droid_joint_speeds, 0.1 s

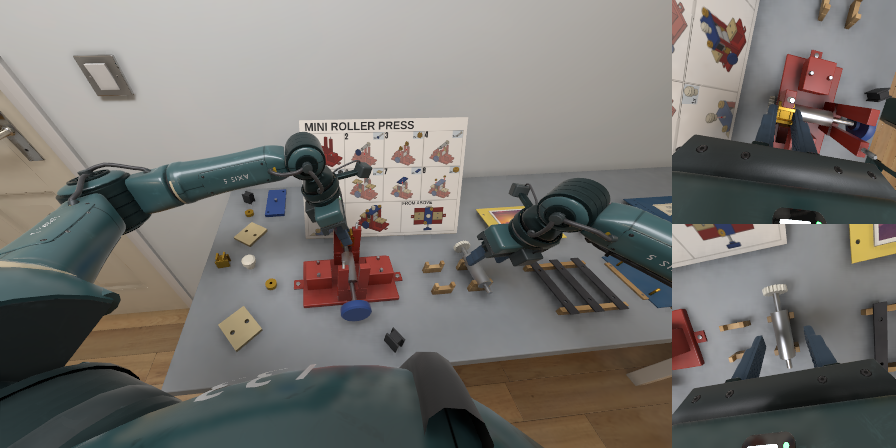R joints 73 45 -79 100 -110 75 29, 522 -172 78, 26 14 -96, 44 -90 -1, 54. L joints 69 46 -71 109 -101 77 -6, 463 128 105, 14 -31 -94, -91 -41 0, 20. Torso joints 366. Base. Camera 107 27 497, 68 23 -70, 32 -95 0

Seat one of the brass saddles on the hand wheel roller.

[0.00, 0.00, 0.00, 0.00, 0.00, 0.00, 0.00, 0.51, -0.11, 0.00, -0.06, -0.02, -0.11, -0.11, -0.02, 1.00, 0.000, 0.000, 0.000, 0.00]
